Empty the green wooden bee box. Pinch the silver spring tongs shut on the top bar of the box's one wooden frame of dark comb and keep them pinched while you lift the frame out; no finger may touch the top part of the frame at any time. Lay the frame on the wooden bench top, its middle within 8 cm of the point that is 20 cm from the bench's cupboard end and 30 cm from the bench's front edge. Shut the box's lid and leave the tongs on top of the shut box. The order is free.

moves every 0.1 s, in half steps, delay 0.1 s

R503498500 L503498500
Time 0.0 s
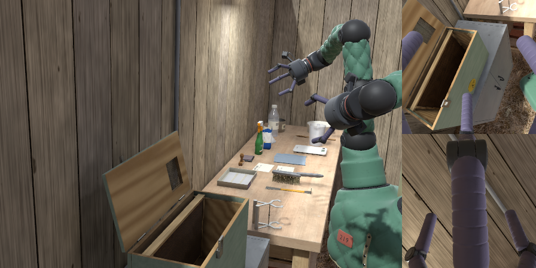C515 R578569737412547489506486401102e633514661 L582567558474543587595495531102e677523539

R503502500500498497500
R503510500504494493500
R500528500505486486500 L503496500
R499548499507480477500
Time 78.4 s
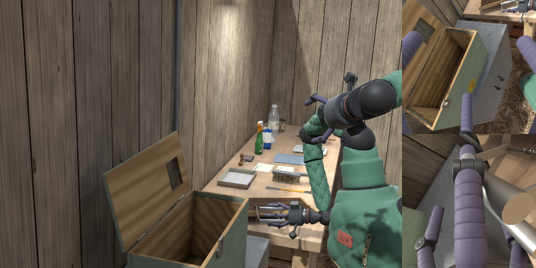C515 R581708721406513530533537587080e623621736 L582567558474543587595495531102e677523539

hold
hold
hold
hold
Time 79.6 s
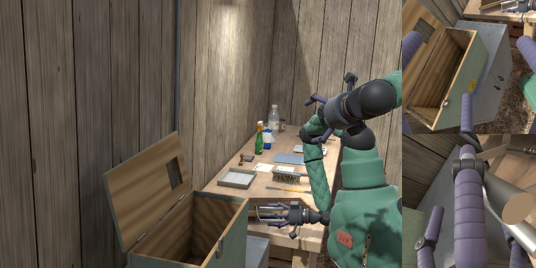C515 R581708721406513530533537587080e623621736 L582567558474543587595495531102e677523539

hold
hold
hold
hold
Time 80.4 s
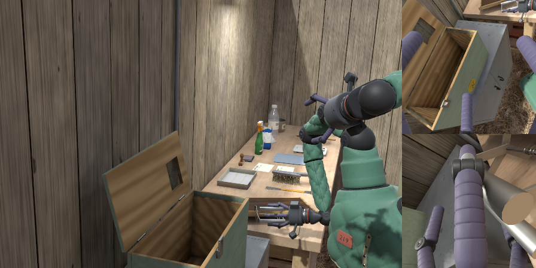C515 R581708721406513530533537587080e623621736 L582567558474543587595495531102e677523539

hold
hold
hold
hold
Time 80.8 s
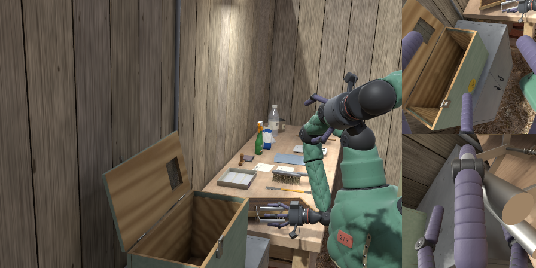C515 R581708721406513530533537587080e623621736 L582567558474543587595495531102e677523539

hold
hold
hold
hold
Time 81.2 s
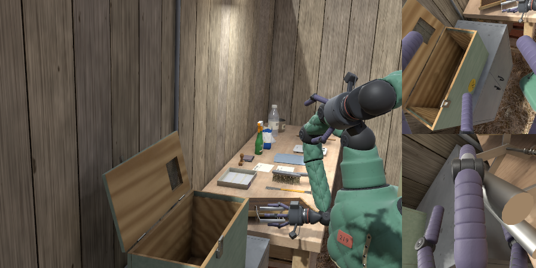C515 R581708721406513530533537587080e623621736 L582567558474543587595495531102e677523539

hold
hold
hold
hold
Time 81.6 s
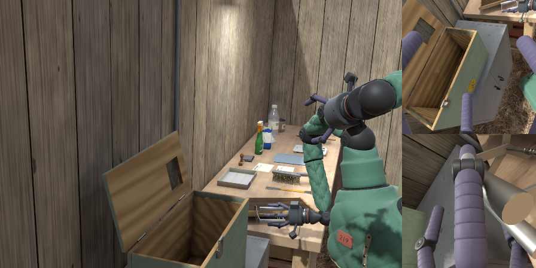C515 R581708721406513530533537587080e623621736 L582567558474543587595495531102e677523539

hold
hold
hold
hold
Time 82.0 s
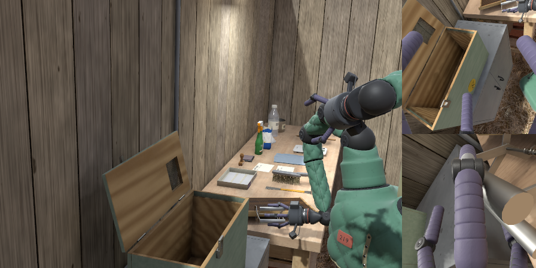C515 R581708721406513530533537587080e623621736 L582567558474543587595495531102e677523539

hold
hold
hold
hold
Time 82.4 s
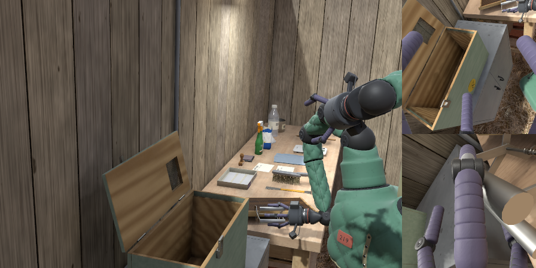C515 R581708721406513530533537587080e623621736 L582567558474543587595495531102e677523539

hold
hold
hold
hold
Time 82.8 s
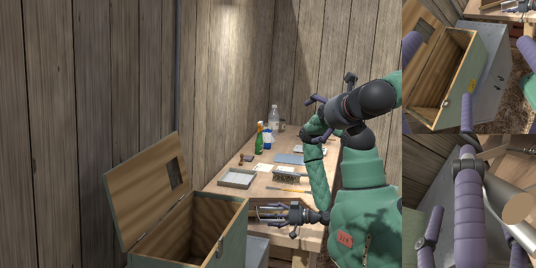C515 R581708721406513530533537587080e623621736 L582567558474543587595495531102e677523539

hold
hold
hold
hold
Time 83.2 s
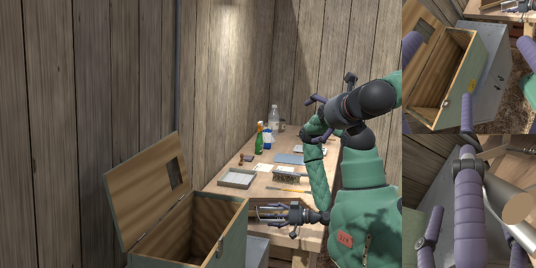C515 R581708721406513530533537587080e623621736 L582567558474543587595495531102e677523539

hold
hold
hold
hold
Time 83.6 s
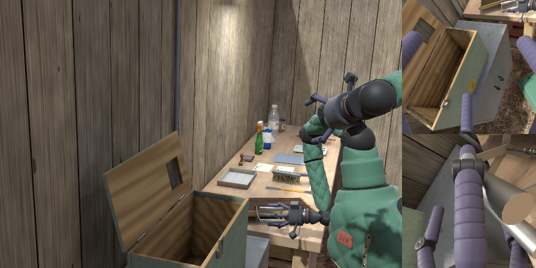C515 R581708721406513530533537587080e623621736 L582567558474543587595495531102e677523539

hold
hold
hold
hold
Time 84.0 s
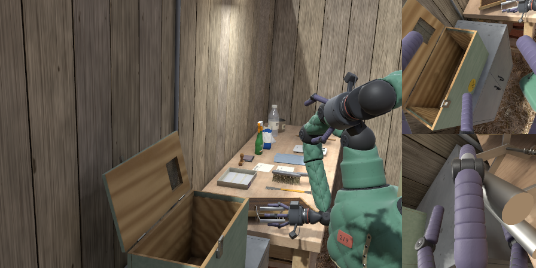C515 R581708721406513530533537587080e623621736 L582567558474543587595495531102e677523539

hold
hold
hold
hold
